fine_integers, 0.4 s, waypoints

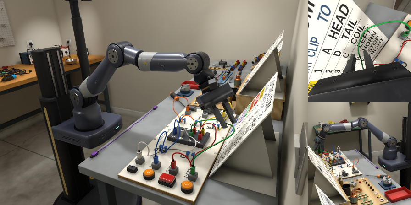R 803 -88 159, 53 -13 -84, -62 -73 -28, 26. Base. Camera 924 -781 511, -46 81 -37, 88 48 -6
80254,-8756,15942,-27100,11206,-8646,2633,0,0,0

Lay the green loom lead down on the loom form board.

80598,-8865,15484,-27078,11218,-8673,2633,-4,-7,-1
